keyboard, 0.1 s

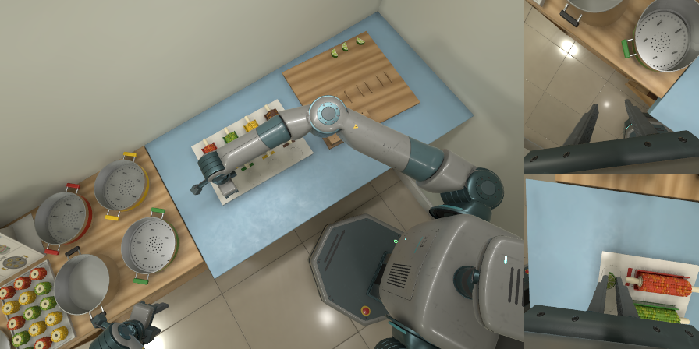R -188 1011 225, 0 100 0, -50 0 87, 19. L -384 946 -208, 0 100 0, 26 0 97, 62. Base. Camera 1086, -7 96 26, 100 7 0

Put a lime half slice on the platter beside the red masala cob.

R> f12 x2
